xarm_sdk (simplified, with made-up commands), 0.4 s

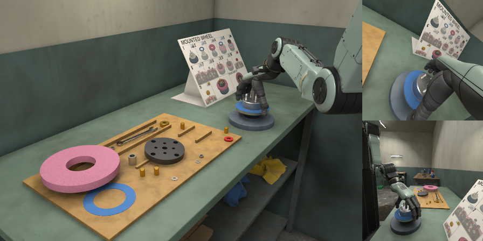R 637 -273 68, 2 -3 -100, 98 -21 3, 115, tips 19 -22 142, 28 135 143, 5 135 144, -16 135 140. Base. Camera -116 556 493, 75 -52 -41, -57 -83 0
arm.set_servo_cartesian([637.2, -273.3, 67.6, 178.5, 1.3, 77.8])
arm.set_gripper_position(850)
arm.move_thumb(19.3, -22.3, 141.9)
arm.move_index(27.7, 135.1, 143.1)
arm.move_middle(4.9, 134.9, 144.5)
arm.move_ring(-16.5, 135.4, 140.2)
base.move(0.0, 0.0, 0.0)

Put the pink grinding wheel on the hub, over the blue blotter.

arm.set_servo_cartesian([638.1, -270.4, 80.5, 178.5, 1.3, 77.8])
arm.move_thumb(19.3, -16.3, 145.9)
arm.move_index(27.7, 128.4, 147.4)
arm.move_middle(4.9, 127.8, 148.5)
arm.move_ring(-16.5, 128.4, 144.2)
base.move(-0.1, 0.0, 0.0)
